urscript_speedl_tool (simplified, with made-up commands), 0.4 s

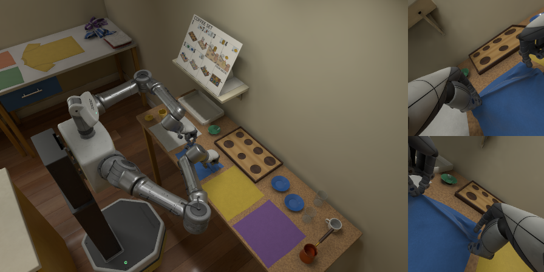R 10 1297 978, -6 100 4, 78 2 62, 15, tips 15 29 134, 16 73 136, 7 47 80, -11 43 71. L -93 1277 1116, 2 100 -7, -81 -3 -59, 0, tips 18 -48 134, 17 -63 135, 7 -49 68, -11 -47 60. Base. Camera 1360, -1 74 68, 100 1 0

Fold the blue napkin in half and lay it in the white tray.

right: speedl(in_tool([-0.002, 0.006, 0.052, -0.01, 0.00, 0.00]), a=5)
right: rq_move(218)
right: set_thumb([0.000, 0.000, 0.000])
right: set_index([0.000, 0.000, 0.000])
right: set_middle([0.000, 0.000, 0.000])
right: set_ring([0.000, 0.000, 0.000])
left: speedl(in_tool([0.000, 0.000, 0.000, 0.00, 0.00, 0.00]), a=5)
left: rq_move(255)
left: set_thumb([0.000, 0.000, 0.000])
left: set_index([0.000, 0.000, 0.000])
left: set_middle([0.000, 0.000, 0.000])
left: set_ring([0.000, 0.000, 0.000])
set_base([0.000, 0.000, 0.000])
